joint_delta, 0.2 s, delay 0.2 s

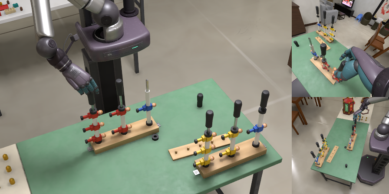R joints 107 46 70 113 0 47 -57, 361 -182 322, -12 35 -93, 94 34 1, 27, tips 15 18 124, 15 76 126, 6 43 80, -10 40 66, -22 40 59. Torso joints 804. Base. Camera 1647 -478 1464, -68 28 -68, 41 91 -4

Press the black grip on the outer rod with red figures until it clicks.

R462518474460491513508495t500503500i500495500m501501495r500500501l501499500 B500500500
